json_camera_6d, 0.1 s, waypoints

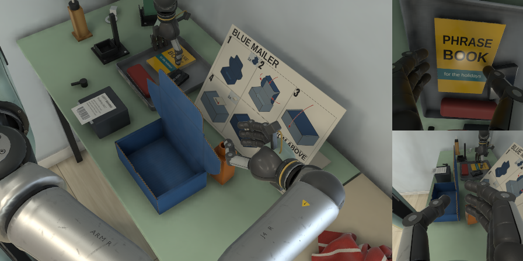R 89 20 897, -54 -39 75, 82 -45 35, 23, tips 0 -21 145, 23 19 147, 0 19 147, -23 19 147. L -94 -273 1484, 1 62 78, 60 63 -50, 87, tips 0 51 145, 23 -53 147, 0 -54 147, -23 -54 147. Base. Camera 1041, 0 -62 -79
{"right": {"position": [0.089, 0.020, 0.897], "rotation": [-0.200, -0.802, -0.562, 0.818, -0.453, 0.354], "gripper": 0.023, "thumb": [0.000, -0.021, 0.145], "index": [0.023, 0.019, 0.147], "middle": [0.000, 0.019, 0.147], "ring": [-0.023, 0.019, 0.147]}, "left": {"position": [-0.094, -0.273, 1.484], "rotation": [0.801, -0.472, 0.367, 0.598, 0.625, -0.502], "gripper": 0.087, "thumb": [0.000, 0.051, 0.145], "index": [0.023, -0.053, 0.147], "middle": [0.000, -0.054, 0.147], "ring": [-0.023, -0.054, 0.147]}, "base": [0.000, 0.000, 0.000]}

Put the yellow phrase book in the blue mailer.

{"right": {"position": [0.088, 0.020, 0.897], "rotation": [-0.202, -0.801, -0.563, 0.818, -0.454, 0.353], "gripper": 0.023, "thumb": [0.000, -0.021, 0.145], "index": [0.023, 0.020, 0.147], "middle": [0.000, 0.020, 0.147], "ring": [-0.023, 0.020, 0.147]}, "left": {"position": [-0.086, -0.279, 1.475], "rotation": [0.806, -0.471, 0.358, 0.591, 0.641, -0.490], "gripper": 0.112, "thumb": [0.000, 0.067, 0.145], "index": [0.023, -0.065, 0.146], "middle": [0.000, -0.065, 0.146], "ring": [-0.023, -0.065, 0.146]}, "base": [0.000, 0.000, 0.000]}
